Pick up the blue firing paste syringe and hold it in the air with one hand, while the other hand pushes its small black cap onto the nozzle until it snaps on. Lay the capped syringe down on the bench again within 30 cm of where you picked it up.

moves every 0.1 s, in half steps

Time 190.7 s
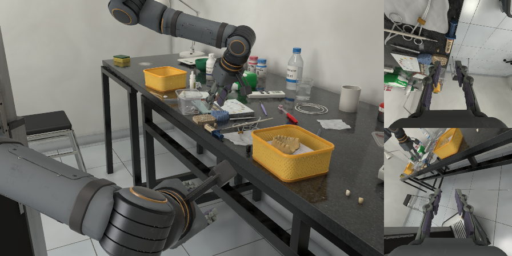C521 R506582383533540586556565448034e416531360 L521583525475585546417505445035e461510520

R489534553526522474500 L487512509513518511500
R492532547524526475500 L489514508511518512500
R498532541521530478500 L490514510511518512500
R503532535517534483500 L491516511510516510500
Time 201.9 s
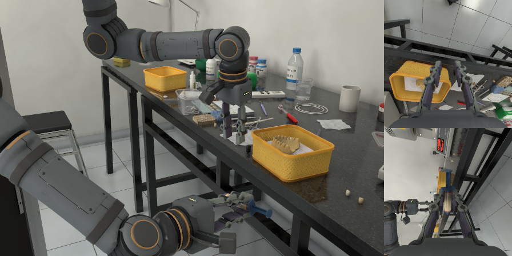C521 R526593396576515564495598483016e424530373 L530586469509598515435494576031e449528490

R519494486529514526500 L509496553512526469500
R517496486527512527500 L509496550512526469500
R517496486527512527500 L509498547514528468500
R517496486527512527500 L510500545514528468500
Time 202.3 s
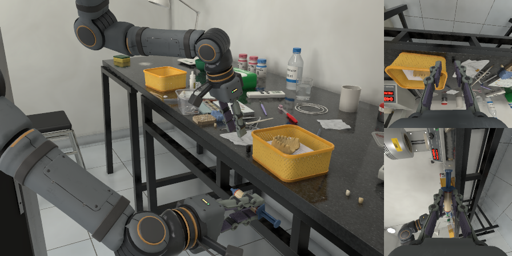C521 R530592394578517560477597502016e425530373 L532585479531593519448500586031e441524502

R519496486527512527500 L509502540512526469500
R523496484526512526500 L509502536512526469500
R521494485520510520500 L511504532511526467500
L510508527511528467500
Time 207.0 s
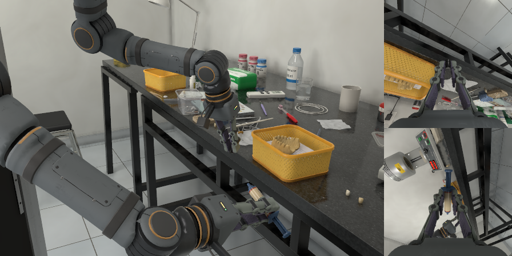C521 R535592391579520557461590522016e427529372 L529598479523595519417509555012e442526496

L488488467482466516500
L489488464482466516500
L489486464483466517500
L490484463483466517500
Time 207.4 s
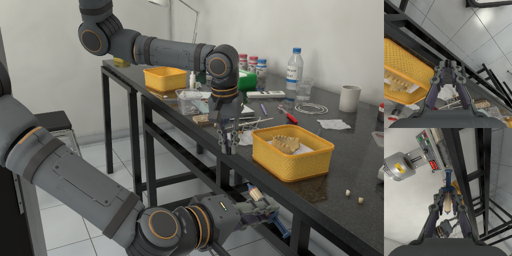C521 R535591391579520557461590522016e427529372 L527596472509599511406505534012e447527494

L492484461483464517500
L494484460483464517500
L495482459484466519500
L496480456484466519500
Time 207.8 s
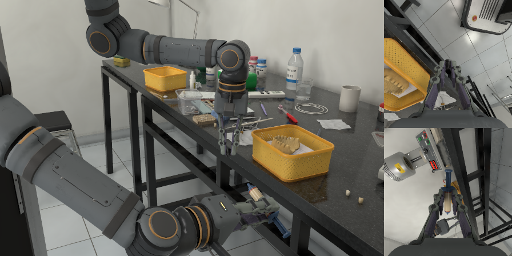C521 R535592391579520557461590522016e427529372 L526593465497600501401496511012e452528491

L497480455484466519500
L497480455484464519500
L497480455484466519500
L498480452486466518500
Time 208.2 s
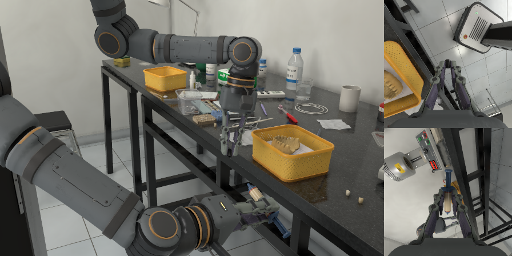C521 R535592391579520557461590522016e427529372 L526590456485598489402484490012e458528489

L497480451486466518500
L498478450484466519500
L498480450485466521500
L499480447485466521500
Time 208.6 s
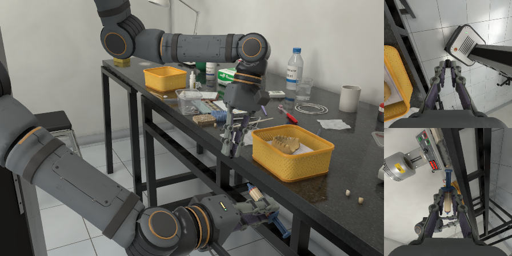C521 R535592391579520557461590522016e427529372 L526587447477594476409470471012e462528486

L499482447485466521500
L499482444484466519500
L497482445484466519500
L496484444482466520500
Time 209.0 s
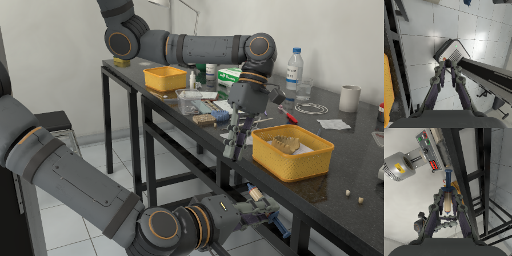C521 R535592391579520557461590522016e427530372 L526584437472588461422455455012e465528483

L496484444484466522500
L496488444484466522500
L496488444484468519500
L495490442482468520500
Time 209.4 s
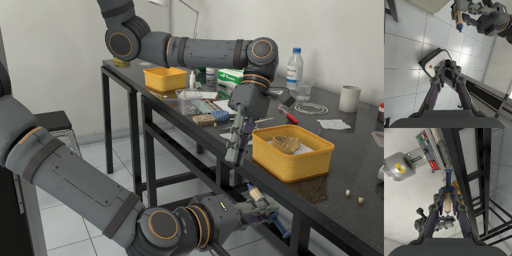C521 R535592391579520557461590522016e427530372 L526581426471579446441441446012e465528480

L495492442482468520500
L495494445482466520500
L495494449484468519500
L495496466489478513500
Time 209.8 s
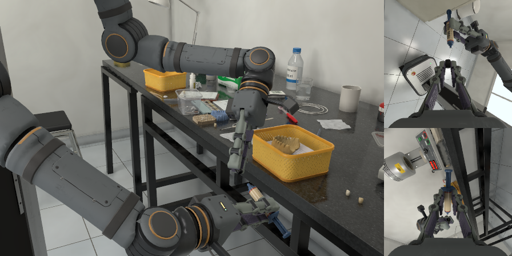C521 R535592391579520557461590522016e427530372 L525580416474568432462428442012e463529478

L497496485
L496498498
hold
hold
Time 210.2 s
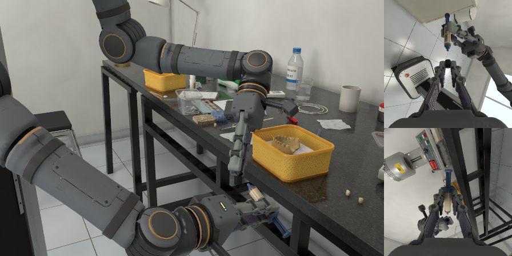C521 R535592391579520557461590522016e427529372 L525580414475566429466426442012e462529478

L503502490
L507506483
L509506481
L507506485
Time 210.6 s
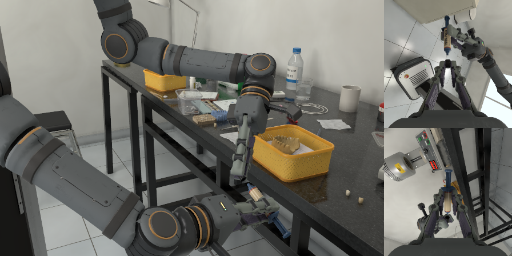C521 R535592391579520557461590522016e427530372 L527582411475566430466426442012e464529475

L506504488
L505504489
hold
hold
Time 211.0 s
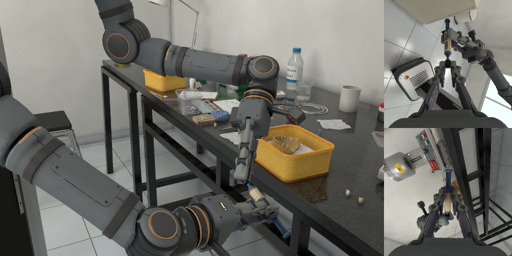C521 R535592391579520557461590522016e427530372 L528583409475566430466426442012e465529473

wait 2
L499498498
L500498497
L502500496
L502500496
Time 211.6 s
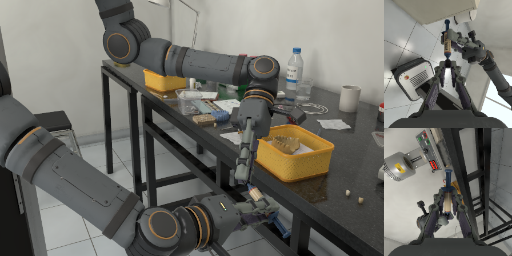C521 R534592391579520557461590522016e427530372 L528583409475566430466426442012e466529473

L501500494
hold
hold
hold
L500500497
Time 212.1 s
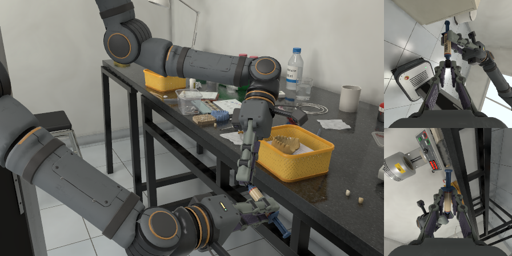C521 R535591391579520557461590522016e427530372 L528583408475566430466426442012e466529472

L503502493
L503504490
L505504489
L505504489
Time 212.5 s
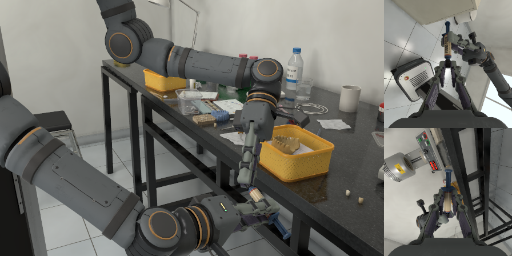C521 R535592390580521557461590522016e427530372 L529584407474566430466426442012e467528471

L505504486
hold
hold
L498498497
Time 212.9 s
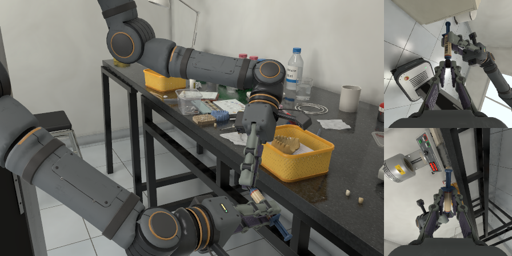C521 R535592390580521556461590521016e427530372 L530584407474566430466426442012e468528470

L495496504
L494494505
L493494507
hold
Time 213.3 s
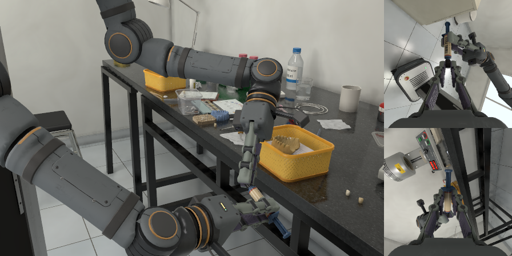C521 R535591391579520557461590522016e427530372 L529583408475566430466426442012e467529471

hold
hold
L498498501500500500518
hold
hold
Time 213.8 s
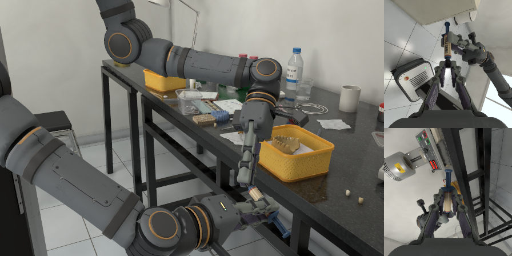C521 R534592391579520557461590522016e427530372 L529583408475566429466426442014e467529471

hold
hold
L497498500
L497498500498500501500
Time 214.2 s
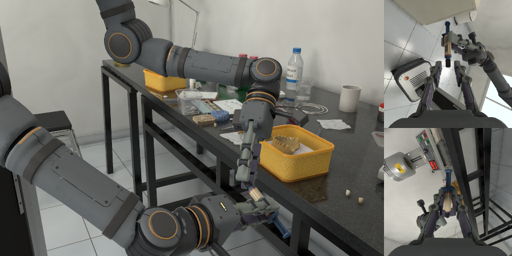C521 R535592391579520557461590522016e427530372 L529583408475566429466426442030e467529472

L503502493494496509500
L511506487490492520500
L514508482487490527500
L516508481485488528500
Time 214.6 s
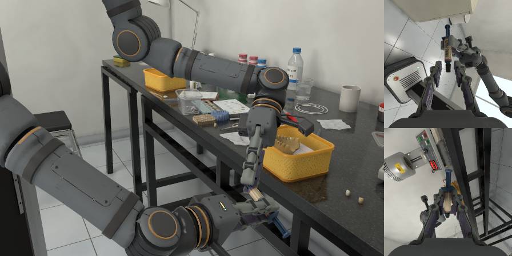C521 R534592391579520557461590522016e427530372 L531585405470558424479418446030e472527470

L514508482485488528500
L516510484484488526500
L516510484484490526500
L514508485486490525500
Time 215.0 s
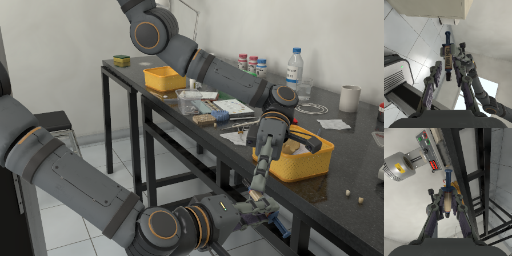C521 R534591391579520557461590522016e427530372 L534587402467544416498411455030e482523467

L509504489492492516500
L501500494497496507500
hold
hold
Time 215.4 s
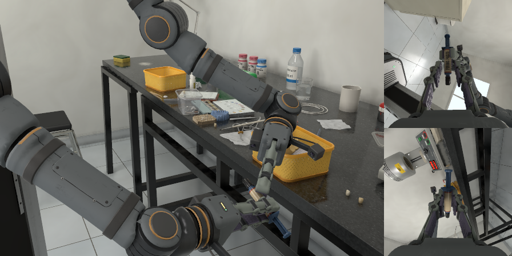C521 R535592391579520557461590522016e427530372 L535588401467540414503410457030e488519465

hold
L497498500500500500470
hold
hold
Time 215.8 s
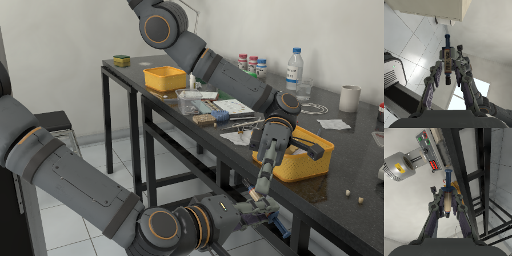C521 R535592391579520557461590522016e427530372 L535588401467540414503410457026e488519464

hold
hold
hold
hold
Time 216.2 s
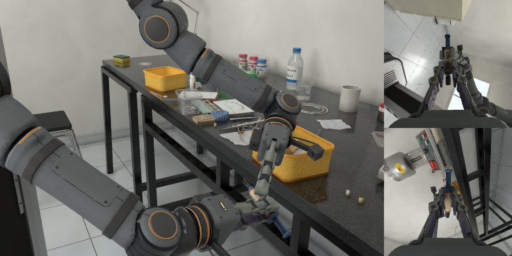C521 R534592391579520557461590522016e427530372 L535588401467540414503410457016e488519464

hold
R497498500500500500516
hold
hold
hold
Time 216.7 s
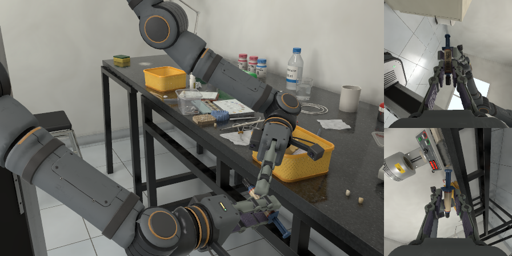C521 R534592391579520557461590522032e427530372 L535588401467540414503410457016e488519464

hold
hold
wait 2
R482494488
R465488476 L499498506502500499500
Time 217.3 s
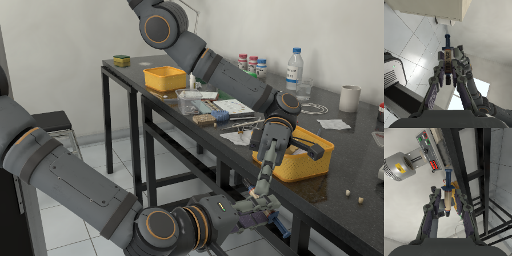C521 R533591389579521557461589522032e426530372 L535588401467540414503410457016e488519464

R451486466 L498500531503502490500
R451484466 L494500561504504482500
R468490479 L489502587506508471500
R484494492 L485500602509510464500
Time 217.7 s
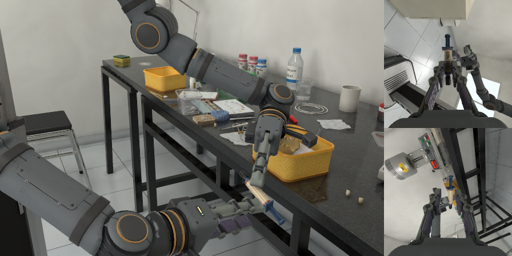C521 R525589384579521557461589522032e416531371 L534588413470547417490412453016e482523471

L482500612509510461500
L479500618509510464500
L478500620507508465500
L476500621508508467500
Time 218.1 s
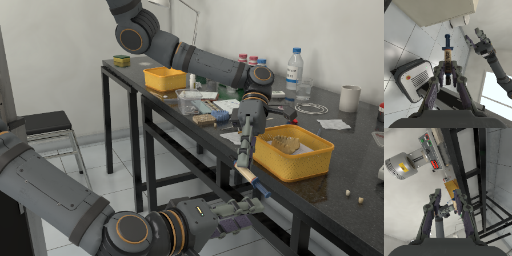C521 R526589384579520557461589522032e416531371 L531588435478559422467420449016e470525489

L474500622507508468500
L476500624508508470500
L477502622506508471500
L476502621507508473500
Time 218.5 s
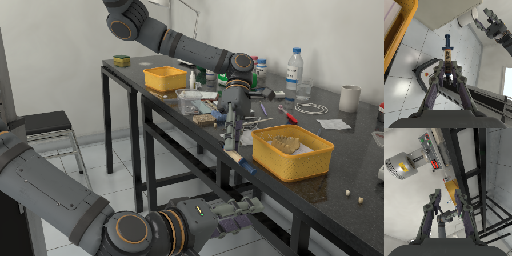C521 R525589384579520557461590522032e416531371 L527589458486566426449431448016e461519507

L476502621507508473500
L476504621508508470500
L478504620508508470500
L476506621508508470500
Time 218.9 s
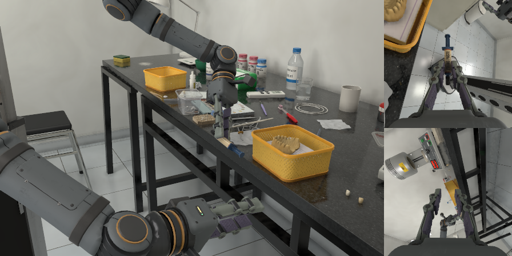C521 R526589384579520557461590522032e416531371 L523590481496571430435445448016e457508523

L478508620508508470500
L479510618508508470500
L481510614509508469500
L482512609509506469500
